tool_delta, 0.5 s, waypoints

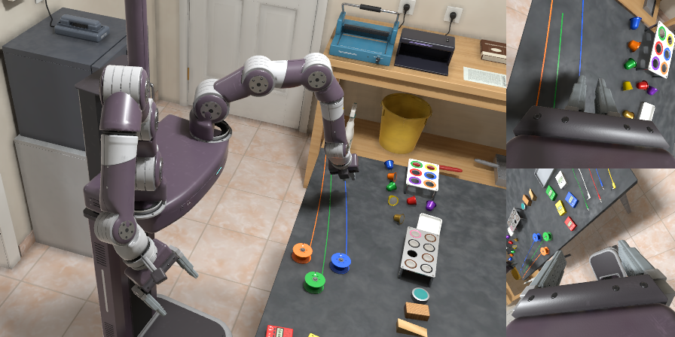R -94 975 830, 51 86 6, -59 40 -70, 94. L 420 1185 1555, 37 82 44, 93 -33 -18, 20. Base. Camera 2082, 5 60 80, 100 -8 0

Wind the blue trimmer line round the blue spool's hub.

R500500500 L483481558535451501500 B500500500
